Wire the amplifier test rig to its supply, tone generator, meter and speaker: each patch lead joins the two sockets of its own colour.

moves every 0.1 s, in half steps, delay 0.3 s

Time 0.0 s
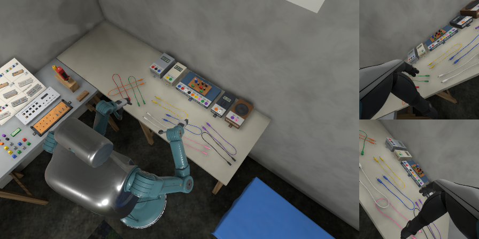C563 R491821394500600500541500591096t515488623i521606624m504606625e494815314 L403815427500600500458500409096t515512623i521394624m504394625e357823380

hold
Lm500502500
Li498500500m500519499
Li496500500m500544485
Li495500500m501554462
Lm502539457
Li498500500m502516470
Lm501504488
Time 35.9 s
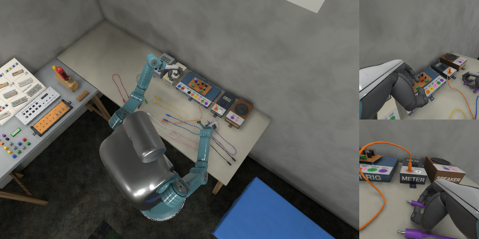C563 R543881432479587545590499543002t518534605i519557607m506543572e516833328 L486813485530587460420500440009t517470606i518436608m506457574e417819450

R500482500i500499499
R500478500
R500472500
R500466500t500502499i500497499
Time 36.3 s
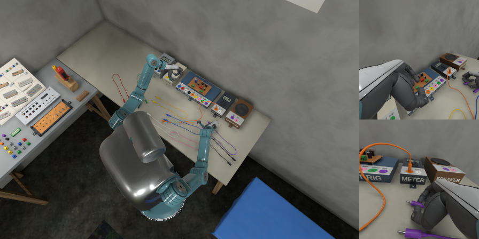C563 R543879432479587545590500543001t518534606i519557608m506543568e517833328 L486813485530587460420500440009t517470606i518436608m506457574e417819450

R500470500
hold
hold
hold
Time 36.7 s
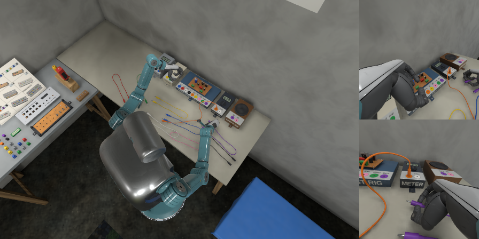C563 R543874432479587545590500543001t518534606i519557607m507543568e518833327 L486813485530587460420500440009t517470606i518436608m506457574e417819450

R503474500498494491500t500504498i501496498
R507448499493488480500t500507497i501494497m499501499
R519438497488480468500m500501498
R530446495484474461500t500507497i501494497m500500497
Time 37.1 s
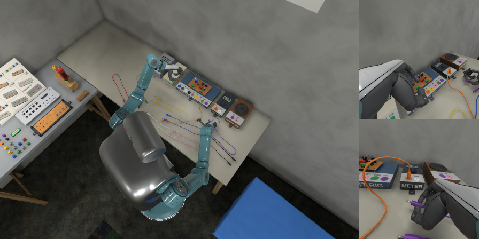C563 R543872432479587545590500543001t518534606i519557608m507543567e518833327 L486813485530587460420500440009t517470606i518436608m506457574e417819450

R537452494483470456500m500500497e550466496
R537460494483468454500i501493497m500501498
R537466494482470452500
R536470495482470452500
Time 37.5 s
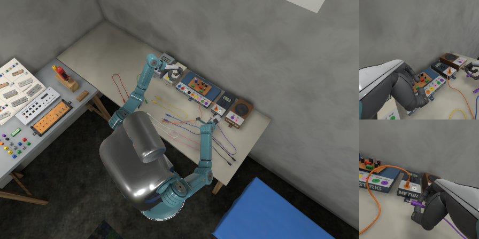C563 R547861431492593536582485555000t518535606i519556607m507544565e524829327 L486813485530587460420500440009t517470606i518436608m506457574e417819450

R534470497480472453500
R534472497480472453500
R534474499480472453500
R536476498480472453500
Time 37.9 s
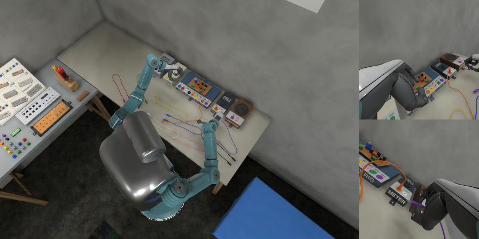C563 R555853430518595525559469574001t518535606i519556608m507545563e532823326 L486813485530587460420500440009t517470606i518436608m506457574e417819450

R537474502479472452500
R538476507479474452500e525462502
R537478512479474452500
R541478517479474452500
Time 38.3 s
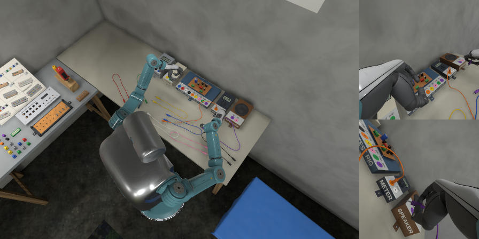C563 R565847429549585518527466590001t518535606i519556608m507545563e540815325 L486813485530587460420500440009t517470606i518436608m506457574e417819450

R547484523478474453500
R549492526479476455500
R541518525484480463500
R527544522488486474500
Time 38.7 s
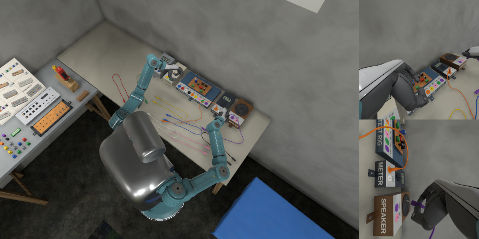C563 R573842431571569517501474597001t518535606i519556608m507545563e543809327 L486813485530587460420500440009t517470606i518436608m506457574e417819450

R513554512492492485500t501508496m500500499
R503548503t501510495i501492496
R499528498t501509495
Rt501507496i501494497 L500500500
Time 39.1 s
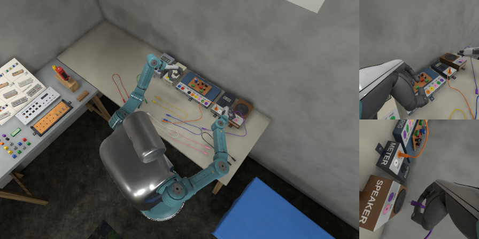C563 R582844436584550521482489598001t518535606i519556608m507545563e541807332 L486813485530587460420500440009t517470606i518436608m506457574e417819450

R500502500
hold
hold
hold
